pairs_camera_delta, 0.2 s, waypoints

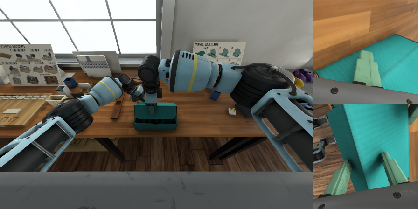R -21 12 516, 0 63 77, 1 -77 63, 53. L -53 -6 682, 68 59 43, 69 -32 -65, 0. Base. Head 0 50. Camera 1361, 0 -64 -77

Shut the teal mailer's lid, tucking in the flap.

R: position x=+0 y=+9 z=+6 rotation rx=+8.5 ry=+0.0 rz=+0.0 grip=-5 | L: position x=-1 y=-1 z=+0 | base forward=+0 left=+0 turn_left=+0.0
